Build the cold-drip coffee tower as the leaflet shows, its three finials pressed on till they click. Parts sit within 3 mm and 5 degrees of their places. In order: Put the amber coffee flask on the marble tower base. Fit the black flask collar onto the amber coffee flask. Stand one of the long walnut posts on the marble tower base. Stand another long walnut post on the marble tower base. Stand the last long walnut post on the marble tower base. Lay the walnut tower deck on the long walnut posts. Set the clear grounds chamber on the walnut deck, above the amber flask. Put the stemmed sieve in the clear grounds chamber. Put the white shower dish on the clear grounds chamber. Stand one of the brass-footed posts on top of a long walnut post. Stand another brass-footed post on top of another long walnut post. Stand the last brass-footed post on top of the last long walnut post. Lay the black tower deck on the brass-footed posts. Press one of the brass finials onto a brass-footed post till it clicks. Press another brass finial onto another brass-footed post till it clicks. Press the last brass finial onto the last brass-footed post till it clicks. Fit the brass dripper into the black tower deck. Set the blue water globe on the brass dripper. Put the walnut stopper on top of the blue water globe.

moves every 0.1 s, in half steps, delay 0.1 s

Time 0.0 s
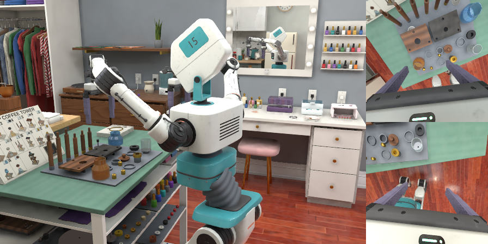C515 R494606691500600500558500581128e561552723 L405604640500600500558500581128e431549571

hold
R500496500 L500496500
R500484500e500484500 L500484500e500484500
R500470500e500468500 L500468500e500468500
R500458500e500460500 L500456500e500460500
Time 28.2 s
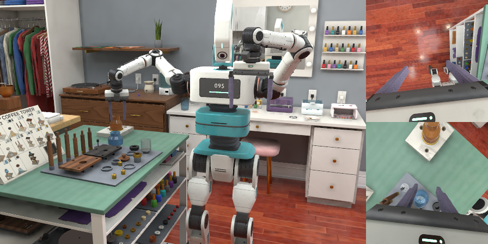C515 R407629737496598517598500521062e458544779 L562577577500600500405500531128e621522623

R569526417483480495500e496522506
R574534426483480495500e496520506
R573544435485482494500e490518501
R559556450487486494500
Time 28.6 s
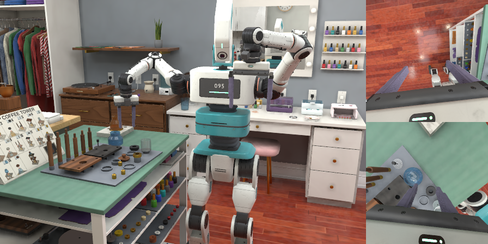C515 R423636719497600506593500536062e457548780 L562577577500600500405500531128e620522623

R544566468492490494500
R524564483495494498500
R509556495
R502540499
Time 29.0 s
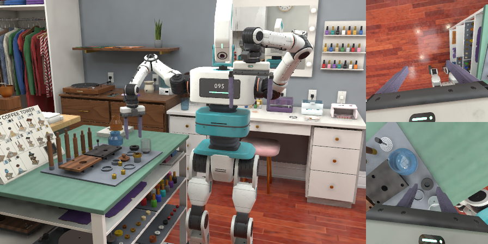C515 R431650713500600501591500542062e452550778 L562577577500600500405500531128e620522623

R499522503
R498510501
hold
hold
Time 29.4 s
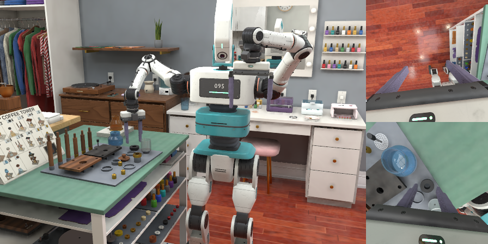C515 R431654713500600500591500542062e449551776 L562577577500600500405500531128e620522623

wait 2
R502512499e497510503
R502524499e489512498
R501530497
R501530497
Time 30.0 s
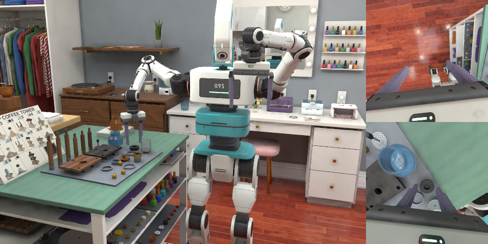C515 R431657713500600500591500542062e448553776 L562577577500600500405500531128e621522623

R500524500
R500514500
R500506500
hold
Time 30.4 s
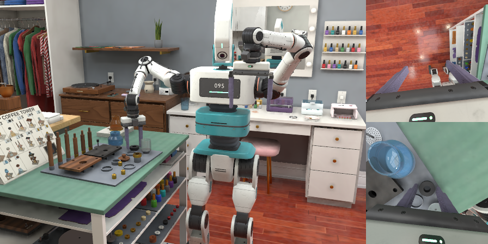C515 R431662713500600500591500542062e445554774 L562577577500600500405500531128e621522623

hold
R500500500500500500483
hold
hold
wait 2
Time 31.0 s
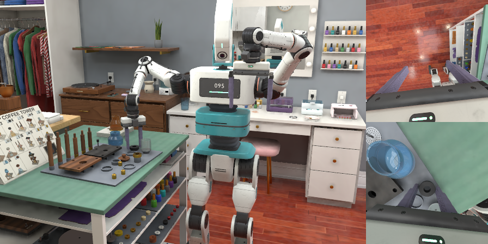C515 R431662713500600500591500542053e445554774 L562577577500600500405500531128e621522623

hold
hold
R500500500500500500492
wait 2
R500484500
R500464500
R500442500
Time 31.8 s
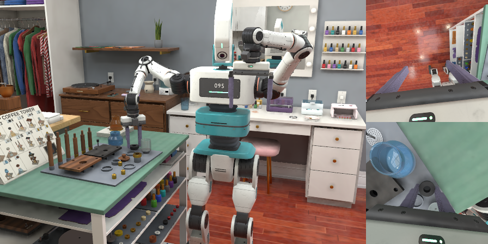C515 R431660713500600500591500542052e446553775 L562577577500600500405500531128e621522623

R497424503e540488524
R481414513e545492527
R464414525
R446428540
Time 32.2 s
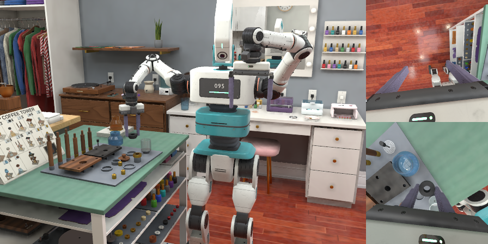C515 R428643715500600500591500542052e454551780 L563577577500600500405500531128e621522623

R434442553
R431456564
R434466572e518506511
R436474577
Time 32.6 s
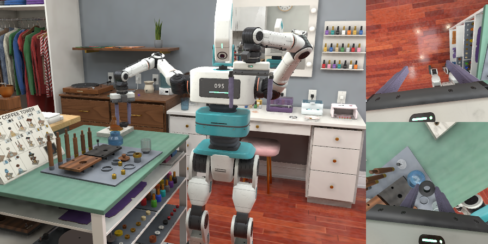C515 R414631727501600500591500542052e461548783 L562577577500600500405500531128e621522623

R440480582
R446484589
R452488593503498501500
R459490595
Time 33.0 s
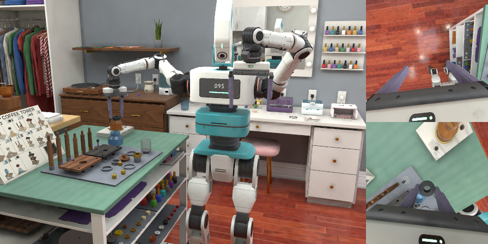C515 R401626745501600500591500542052e464550785 L562577577500600500405500531128e621522623

R464494597
R468496598
R473500600
R480502602
